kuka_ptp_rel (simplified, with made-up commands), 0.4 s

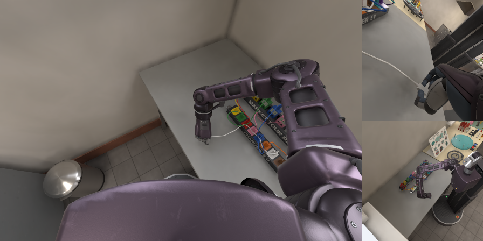R joints 78 25 -123 90 114 -72 -128, 338 -103 828, -2 0 -100, -100 -6 2, 3, tips 15 27 90, 15 49 91, 5 36 56, -8 34 51, -18 33 46. Torso joints 732. Base. Head 0 63. Camera 115 -2 1433, 45 0 -89, 0 -100 0

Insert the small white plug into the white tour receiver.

PTP_REL {A1 1.51, A2 0.97, A3 0.78, A4 2.20, A5 0.31, A6 -1.03, A7 1.24}
GRIP(0.0)
SET_thumb({thumb_x -0.8, thumb_y -0.6, thumb_z 0.9})
SET_middle({middle_x 0.1, middle_y 1.0, middle_z -2.1})
SET_ring({ring_x 0.2, ring_y 0.7, ring_z -3.7})
SET_little({little_x -0.4, little_y 1.1, little_z -1.6})
